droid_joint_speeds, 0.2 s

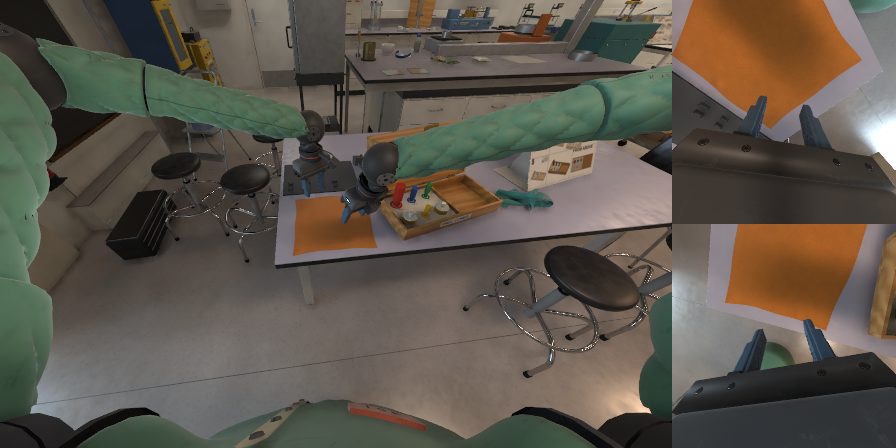R joints 108 41 -115 131 75 -58 61, 610 -52 170, 25 23 -94, 55 -83 -6, 53. L joints 108 31 -118 105 101 -69 -72, 751 72 151, -1 0 -100, -64 77 1, 47. Torso joints 610. Base. Head 0 46. Camera 144 -1 619, 69 0 -72, 0 -100 0

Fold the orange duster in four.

[-0.09, -0.51, 0.03, -0.27, 0.24, -0.27, 0.69, 0.54, -0.13, 0.03, -0.01, -0.24, -0.07, 0.02, -0.86, 0.58, -0.007, 0.000, 0.000, 0.00, 0.00, 0.00]
